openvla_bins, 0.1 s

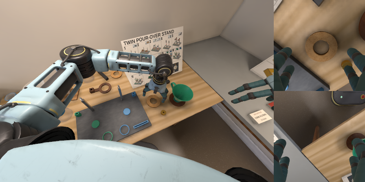R 432 32 351, 0 54 84, -98 -17 11, 112, tips 19 -66 131, 19 66 131, -19 66 131, -19 -66 131. L 101 24 549, 0 54 84, 93 31 -19, 96, tips 19 56 131, 19 -56 131, -19 -56 131, -19 56 131. Base. Head 12 57. Camera 1335, 0 -54 -84

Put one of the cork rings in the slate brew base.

128 128 128 128 128 128 255 128 128 128 128 128 128 128 128 128 128 128 128 128 128 128 128 128 128 219 128 128 128 128 128 128 128 128 128 128 128 128 128 128 128 128 128
